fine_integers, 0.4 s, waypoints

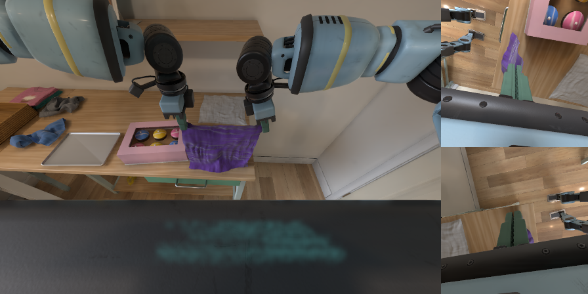R 422 -142 246, 1 -33 -94, -100 0 -1, 2. L 423 115 255, 1 0 -100, 100 1 1, 2. Base. Head 0 52. Camera 88 0 574, 62 0 -79, 0 -100 0
42204,-14178,24554,20417,-20433,3585,185,42311,11524,25487,22109,22240,62,174,0,0,0,1,9082

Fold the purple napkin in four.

44973,-14172,22143,20391,-20406,3550,491,45130,11601,23062,22104,22232,75,1,-2,1,0,-9,9081
